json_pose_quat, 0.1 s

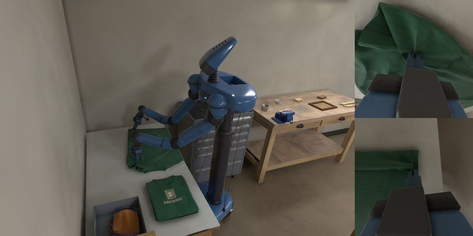R 569 -533 33, 34 -10 -93, 4 -99 12, 2. L 596 -51 17, 0 0 -100, 25 -97 0, 4. Base. Camera 685 1443 1206, -24 -85 -48, -97 25 3
{"right": {"position": [0.569, -0.533, 0.033], "rotation": [0.055, 0.983, 0.032, 0.173], "gripper": 0.002}, "left": {"position": [0.596, -0.051, 0.017], "rotation": [0.000, -0.992, -0.124, -0.002], "gripper": 0.004}, "base": [0.000, 0.000, 0.000]}

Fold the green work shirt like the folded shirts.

{"right": {"gripper": 0.003}, "left": {"position": [0.595, -0.050, 0.018], "rotation": [0.001, -0.992, -0.124, 0.000]}}
